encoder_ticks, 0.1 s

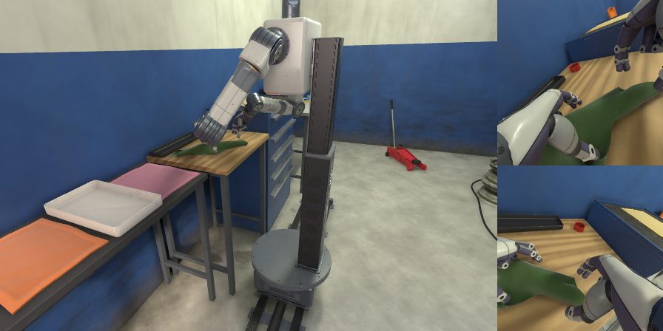R joints 5 23 -62 124 -26 -104 109, 355 -79 918, 22 20 -95, 68 -73 0, 64, tips 15 7 125, 23 87 125, 6 87 126, -10 40 66, -22 39 59. L joints 26 35 -61 95 59 -31 -4, 450 16 864, -8 -34 -94, -66 72 -21, 89, tips 18 5 125, 24 -99 126, 7 -99 126, -9 -40 66, -21 -39 59. Torso joints 849. Base. Camera -285 1140 1343, 39 -83 -41, -91 -41 -3
2109,2306,1341,3463,1754,861,3294,64,15,7,125,23,87,125,6,87,126,-10,40,66,-22,39,59,2339,2442,1349,3132,2721,1697,2003,89,18,5,125,24,-99,126,7,-99,126,-9,-40,66,-21,-39,59,849,0,0,2048

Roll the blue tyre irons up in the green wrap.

2109,2305,1341,3463,1755,860,3293,65,15,7,125,23,87,125,6,87,125,-10,41,66,-21,39,59,2346,2457,1345,3124,2759,1709,1971,90,15,6,124,24,-99,126,7,-99,126,-10,-40,66,-21,-39,59,849,0,0,2048
